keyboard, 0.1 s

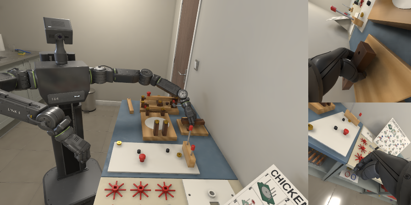R -235 508 530, 0 100 0, 99 0 -13, 0, tips 12 36 103, 20 42 105, 5 43 105, -9 35 51, -18 34 46. L 304 574 992, 40 91 -5, -10 9 99, 21, tips 13 -23 103, 20 -57 104, 6 -56 104, -9 -36 47, -18 -35 43. Base. Camera 1469, 4 41 91, 100 -10 0

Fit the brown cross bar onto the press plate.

L> a4 f1 s1 x15
